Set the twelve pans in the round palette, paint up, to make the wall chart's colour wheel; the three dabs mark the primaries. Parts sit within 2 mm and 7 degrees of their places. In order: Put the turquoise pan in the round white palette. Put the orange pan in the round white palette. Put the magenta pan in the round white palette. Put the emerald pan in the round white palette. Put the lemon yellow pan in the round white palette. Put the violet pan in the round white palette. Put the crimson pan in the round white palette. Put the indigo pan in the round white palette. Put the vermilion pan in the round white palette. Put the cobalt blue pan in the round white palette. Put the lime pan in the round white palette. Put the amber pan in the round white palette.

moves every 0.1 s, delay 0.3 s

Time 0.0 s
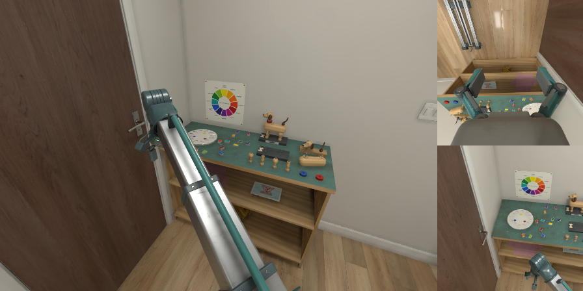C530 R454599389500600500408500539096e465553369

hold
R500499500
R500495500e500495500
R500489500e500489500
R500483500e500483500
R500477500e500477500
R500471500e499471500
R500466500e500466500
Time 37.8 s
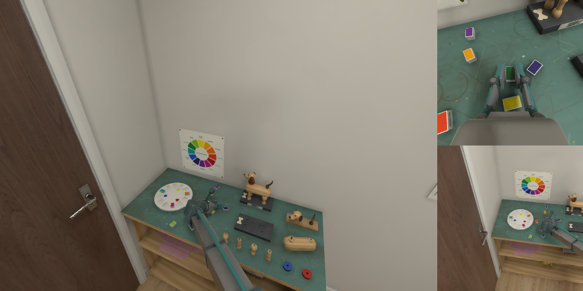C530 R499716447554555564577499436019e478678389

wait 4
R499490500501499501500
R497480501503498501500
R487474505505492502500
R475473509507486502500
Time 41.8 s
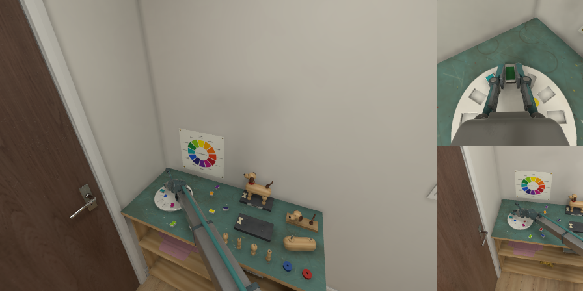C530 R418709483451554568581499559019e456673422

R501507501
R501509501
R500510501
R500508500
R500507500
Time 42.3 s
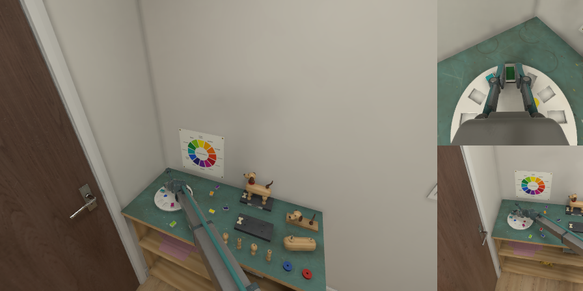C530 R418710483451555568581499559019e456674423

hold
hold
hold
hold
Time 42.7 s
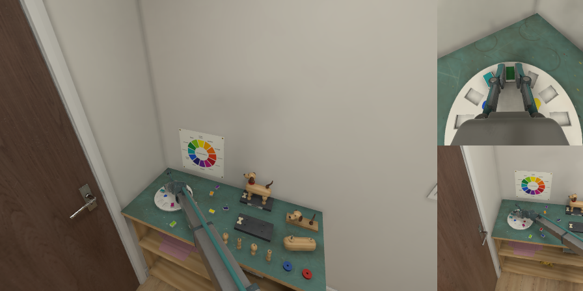C530 R418713483451554568581499559019e456676423

R500500500499500500512
hold
hold
hold
hold
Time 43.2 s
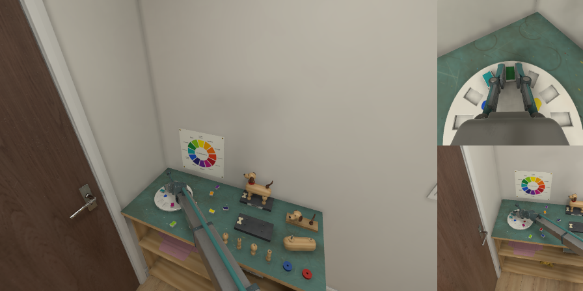C530 R418713483451555568581499559020e456676423

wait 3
R502491500501500500500
R506482499501499499500
R520475496500496495500
R535473494498493490516
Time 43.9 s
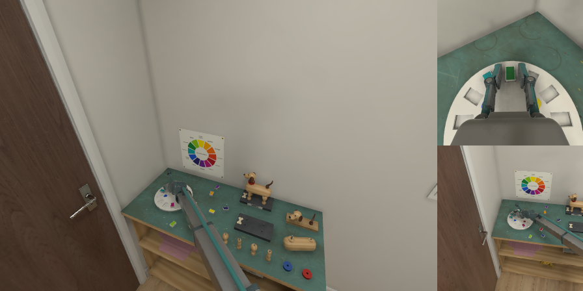C530 R418713483451555568581499559031e456676423

R550476492496489486500
R558482491494487483500
R562488491493485483500
R562492490492484483500
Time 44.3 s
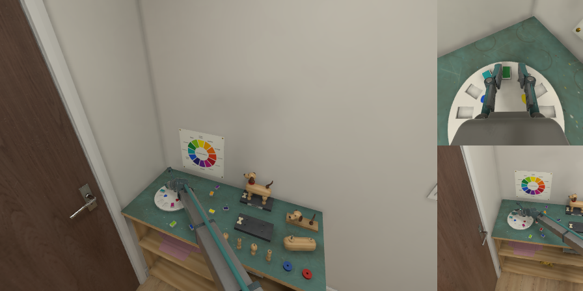C530 R425706482451558565578495563035e464666423

R562495490491483484500
R563497490490483485500
R563500490490483486500
R563502490489482486500
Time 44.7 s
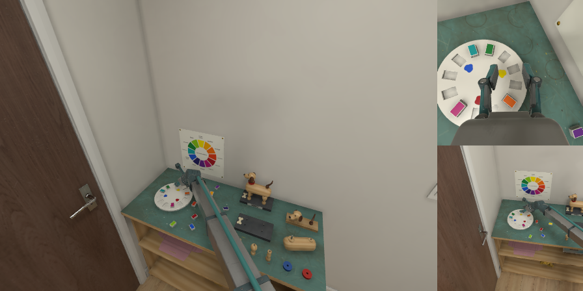C530 R444702479454572552564486575047e481656427

R563504491489482488500
R561506491488482489500
R558510492487483491500
R551512493488484493500
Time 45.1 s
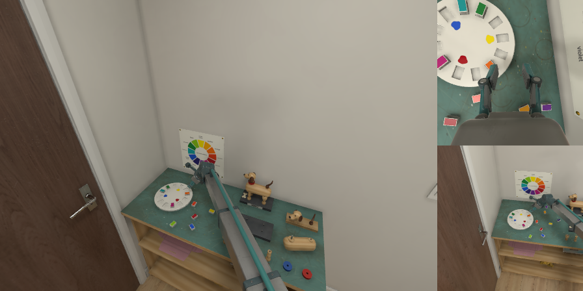C530 R464701476458584535546487588047e497650433

R538515494490488495500
R526517496492492497500
R513513498495496498500
hold
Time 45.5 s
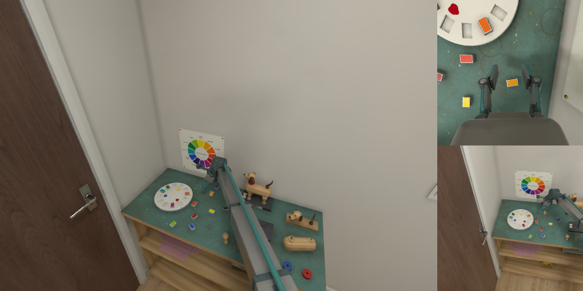C530 R483704473461591516528495596047e510650440

R502502500
hold
hold
hold
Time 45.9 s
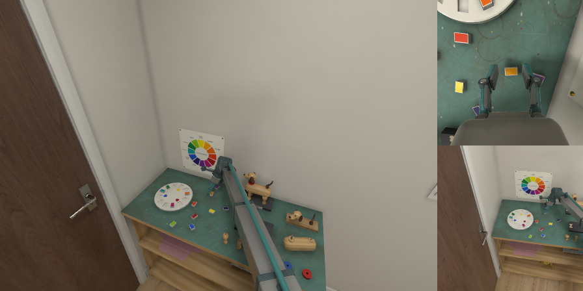C530 R488708472463592509523500597047e513653443

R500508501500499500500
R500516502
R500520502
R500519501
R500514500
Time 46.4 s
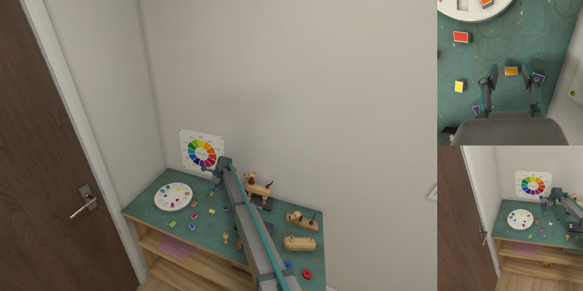C530 R488709472463592509522500597047e513654443

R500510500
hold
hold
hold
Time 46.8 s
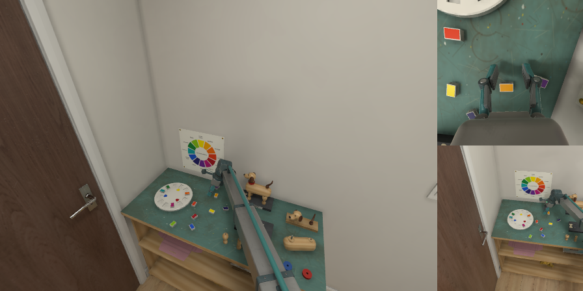C530 R488715473463592508522500598047e513659444

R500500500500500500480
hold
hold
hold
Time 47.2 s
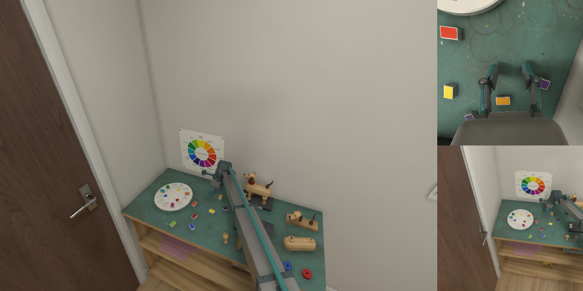C530 R488716473463592508522500598047e513660444

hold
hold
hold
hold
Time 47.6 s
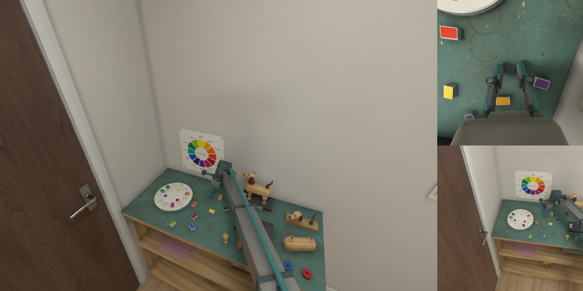C530 R488716473463592508522500598027e513660444

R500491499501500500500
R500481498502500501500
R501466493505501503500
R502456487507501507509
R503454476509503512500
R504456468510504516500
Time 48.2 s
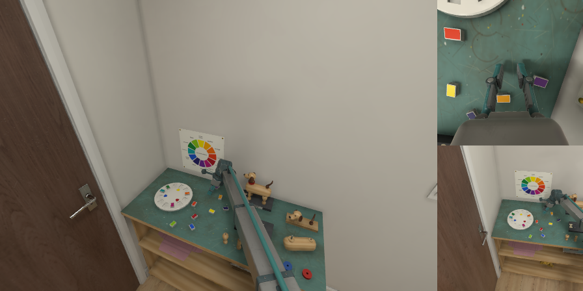C530 R488711472462592510522498598027e513655442

R504466461510505519500
R505475458509506520500
R505486456508507521500
R505494454507508521500
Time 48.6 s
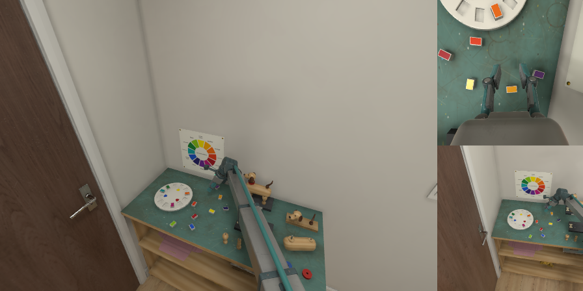C530 R489697463449583521526492596036e521647427

R505505453506509521500
R506515454504510520500
R505527460501510517500
R504534468499509513500
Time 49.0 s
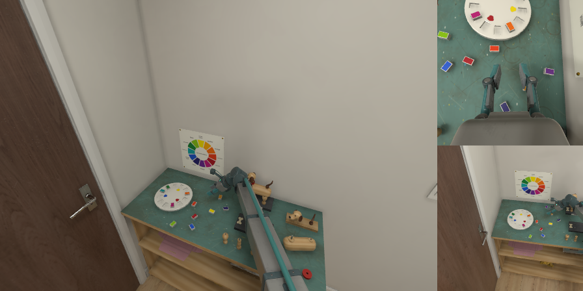C530 R490694449434568533536491593036e530652406

R502535480497506508500
R501530489
R500520496498501502500
R500510499
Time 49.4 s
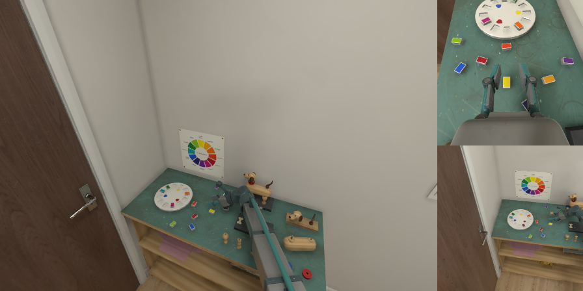C530 R491703438428556540547497588036e535666390

hold
hold
hold
R500508500
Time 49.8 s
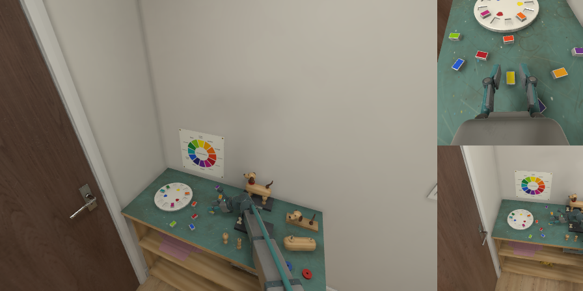C530 R491708436427555540548500588036e535670390

R500516500
R501520500
R500519500
R500513500499500500500
R500509500
